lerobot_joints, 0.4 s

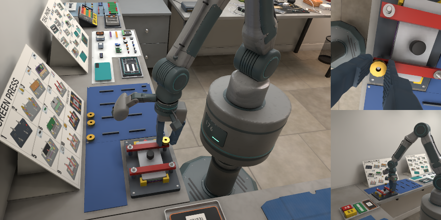R joints -9 20 126 -1 32 123, 457 66 58, 4 -1 -100, 92 -38 4, 25. Torso joints 106. Base. Camera 754 540 657, -41 -65 -64, -87 49 6
{"j1.pos": -9.1, "j2.pos": 20.3, "j3.pos": 125.8, "j4.pos": -1.4, "j5.pos": 31.6, "j6.pos": 123.0, "grip.pos": 28, "t1.pos": 106.3, "forward.pos": 0.0, "left.pos": 0.0, "turn_left.pos": 0.0}

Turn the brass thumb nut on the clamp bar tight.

{"j1.pos": -9.0, "j2.pos": 20.4, "j3.pos": 125.7, "j4.pos": -3.8, "j5.pos": 33.2, "j6.pos": 162.7, "grip.pos": 19, "t1.pos": 106.3, "forward.pos": 0.0, "left.pos": 0.2, "turn_left.pos": 0.0}
